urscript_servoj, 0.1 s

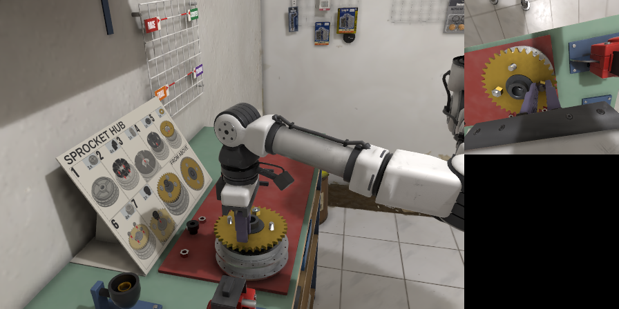R joints -101 89 82 98 -90 -99 -19, 557 416 108, 0 0 -100, -38 92 0, 16. Torso joints 640. Base. Camera 193 902 558, 56 -71 -42, -80 -60 -5
servoj([-1.7684, 1.5498, 1.4225, 1.7088, -1.5745, -1.7213, -0.3309])
rq_move(217)
set_torso([0.640])
set_base([0.000, 0.000, 0.0000])

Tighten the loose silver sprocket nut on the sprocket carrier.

servoj([-1.7670, 1.5480, 1.4217, 1.7086, -1.5717, -1.7242, 0.2005])
rq_move(238)
